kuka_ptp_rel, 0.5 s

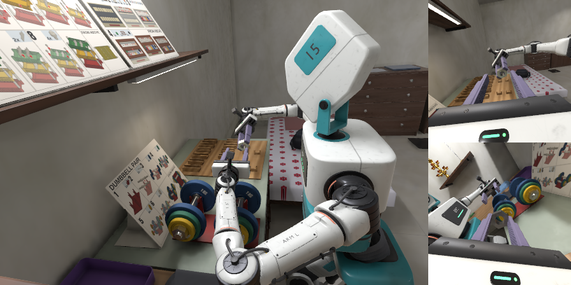R joints 93 85 -94 96 -15 82 -39, 384 -266 225, -4 97 -25, 65 -17 -74, 44. L joints 79 40 -84 117 -20 13 -78, 388 -122 258, 1 -100 0, -100 -1 0, 64. Torso joints 269. Base. Camera 220 764 695, 26 -88 -40, -97 -24 -10

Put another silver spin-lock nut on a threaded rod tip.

R: PTP_REL {A1 -4.35, A2 -3.84, A3 -0.46, A4 10.56, A5 13.55, A6 -15.26, A7 2.42}
R: GRIP(30.4)
L: PTP_REL {A1 0.08, A2 -0.04, A3 -0.02, A4 -0.06, A5 0.03, A6 0.01, A7 0.05}
